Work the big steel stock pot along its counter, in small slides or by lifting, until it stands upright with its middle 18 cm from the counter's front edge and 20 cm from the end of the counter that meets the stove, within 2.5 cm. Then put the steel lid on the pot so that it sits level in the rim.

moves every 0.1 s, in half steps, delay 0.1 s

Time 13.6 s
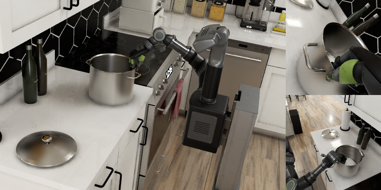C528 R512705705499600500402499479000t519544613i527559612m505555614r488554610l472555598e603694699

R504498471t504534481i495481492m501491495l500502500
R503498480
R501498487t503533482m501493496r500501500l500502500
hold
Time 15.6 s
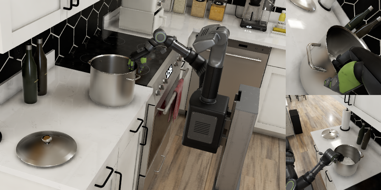C528 R512705699500600500402500479022t516531613i525571614m506569615r488568611l473569599e604695699

R501468497t500497500i500502500m500503500r500503500l500504500
R499440496t500493500i500507500m500507500r500507500l500507499
R494420490t500489500i500512500m500511500r500511500l500511498e471466498
R478430461504494505500t500488500i500514499m500512500r500512500l500509498
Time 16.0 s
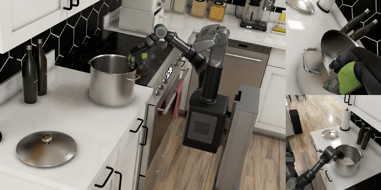C528 R512696699500600500402500479032t516526613i524573614m507575614r488575611l472576599e602692699

R461456434510486509500t500491500l499507498
R447478413513482512500l499504499
R443494404514480514500
R441502398514480514500
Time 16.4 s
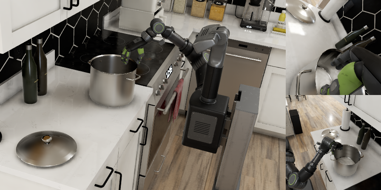C528 R505688688494600505404496471051t516516613i524581614m507585614r488585611l472584597e595685698

R439504399512480515500i501504500
R439502399512480515500
R439504399512480515500e452476487
R441504398512480515500i500501500
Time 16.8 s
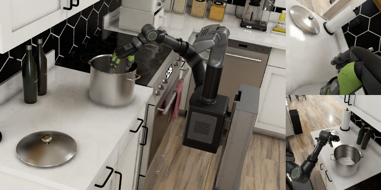C528 R491688666482597514411490456054t516515613i525585613m507585614r488585611l471585597e588679696

R440508401512478515500
R440512401513480516500
R441516403513480516500
R442522400512480515500e440482468
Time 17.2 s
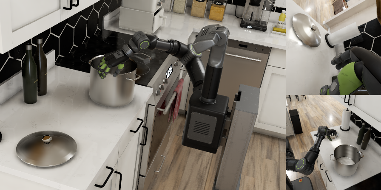C528 R479690646470594519420486442054t516515613i525585613m507585614r488585611l471585597e577674691

R443526402512480515500e437488464
R441532403512480515500e437490460
R442536407512480515500e439492453
R445540408512482515500e440498450
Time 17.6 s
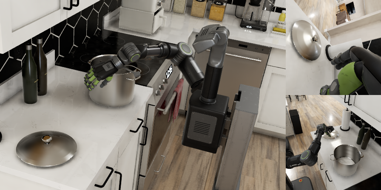C528 R467696626459588522430485430054t516515613i525585613m507585614r488585611l471585597e563670683

R445542408512482515500e438502447
R446544410512480515500e440506444
R446548411512480515500e442512439
R446550411512482515500e444520434
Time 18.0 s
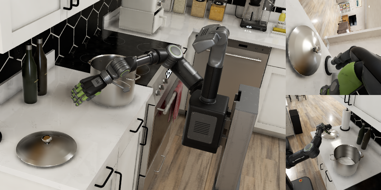C528 R456703609450583523440486421054t516515613i525585613m507585614r488585611l471585597e551670671

R446548411512482515500e446526429
R446548411512482515500e449532425
R445548414512482515500
R449544419510482515500
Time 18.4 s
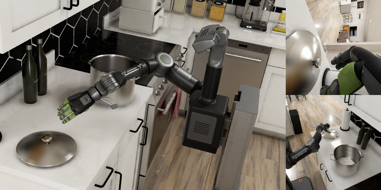C528 R445714591440576523452488413054t516515613i525585613m507585614r488585611l471585597e539675656

R454540426510484513500
R466528447506488510500
R478518466505492509500
R489506487
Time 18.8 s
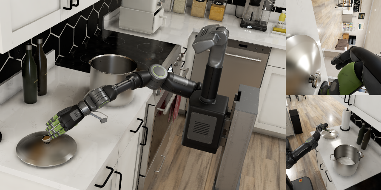C528 R436722575432570521463491408054t516515613i525585613m507585614r488585611l471585597e533683641

hold
R501498502
hold
hold
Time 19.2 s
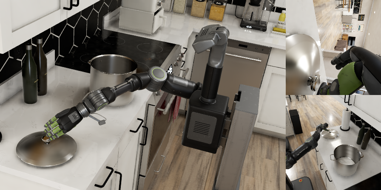C528 R434723574430568520464491407054t516515613i525585613m507585614r488585611l471585597e532685638

hold
R503498501
hold
hold
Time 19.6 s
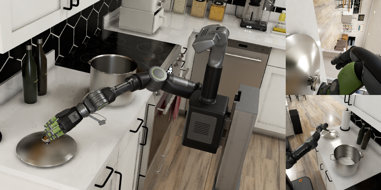C528 R434723574430568520464491407054t516515613i525585613m507585614r488585611l471585597e533685638

hold
R495506504
R486514508
R476526511
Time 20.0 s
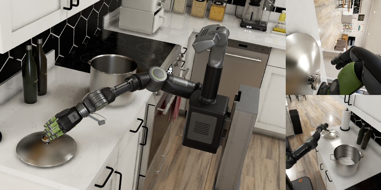C528 R433724575429568520464491407054t516515613i525585613m507585614r488585611l471585597e532685639

R469534514
R473538513
R482534509t500501500r500499500l500499500
R489526504t500507500i500497500m500498500
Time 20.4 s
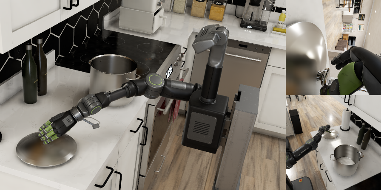C528 R428730577430568520464491407054t516515613i525585613m507585614r488585611l471585597e531692635

R493520503t500502500i500498500
R498512501t500508499i500496500m500498500
Rt500498500i500501500
hold
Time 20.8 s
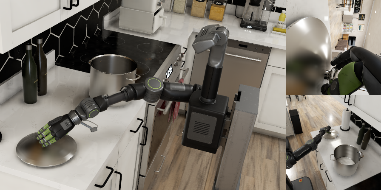C528 R426735578430568520465491407048t516519613i525582613m507584614r488585611l472584597e531696633

hold
Rt500504500i500499500m500495500r500494500l500501500
Rt500504500i500498500
Rt500504500m500495500
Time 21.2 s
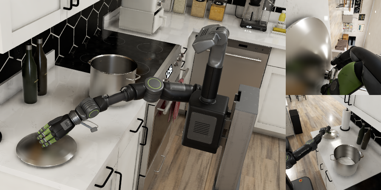C528 R426735578430568520464491407049t516517613i525584613m507582614r488583611l471585597e531696633

Rt500504500m500495500r500495500l501497501
Rm500495500r500495500
Rt500503500i500503500m500495500r500495500l500496501
Rt500503500i500505500m500500499r500495500l500496501
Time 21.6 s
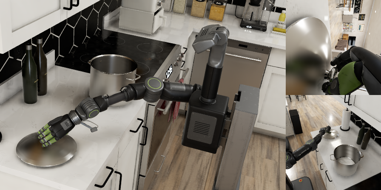C528 R426735578430568520465491407040t516523613i525582613m506576615r488576611l472583597e531696633

Rt500503500r500495500l500496501
Rt500505499i500498500m500497499r500501500l500495501
Rt502518495i499490501m500492499
Rt503529489i499484500m500488498
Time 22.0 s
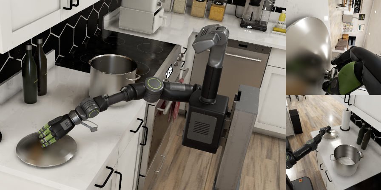C528 R426735578430568520464491407038t516525613i525583614m506577614r488572611l472578598e531696633

Rt503528489
Rt501519494i500494500m500485497l500499500
Rt501517495i500496500m500484497r500498500l500497500
Rt501520493i500494500m499483496
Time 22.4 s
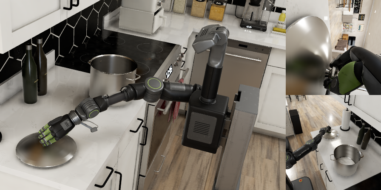C528 R426735578429568520465491407030t517530612i524575614m507578615r488574611l472575599e531696634

Rt502524490i500492499m499482495
Rt502528488i499491499
R503494501t501520493i500496500m500484497
R502486499t501523491i500495499m500483496
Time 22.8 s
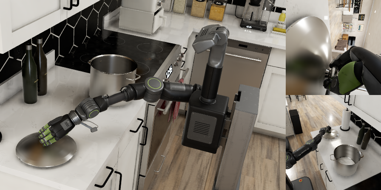C528 R426735578429568520465491407029t517530612i524574614m506577615r488572611l472573599e531696634

R502472499t501521492i500495500m500484496
R504456500
R507446508t502524490i499494499m500482495
R510444515t502526489i499491499e501482523
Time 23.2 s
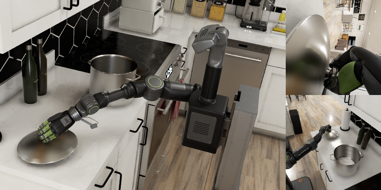C528 R426729578430568521464491407028t517531612i525574614m506577615r488572611l472573599e531694634

R510454515t502527488i499490499m500482495e503484525
R510468513t503529487i499489498m500479494r500498500l500499501
R507482506i499488498r500496500l500497501
hold
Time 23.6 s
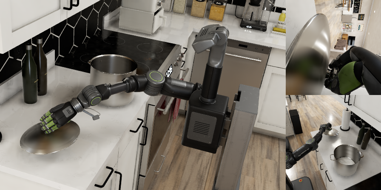C528 R427721581429568520464491407026t516532612i525571614m505577615r488572611l472573599e531690638

hold
hold
R507492506
R510486513
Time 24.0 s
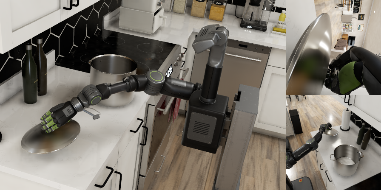C528 R427721581430568520464491407025t516532612i525571614m505577616r488569611l472570599e531690639

R514476525500502504500i499492499m501478493
R519468533
R527458547500502506500
R533450558500504506500
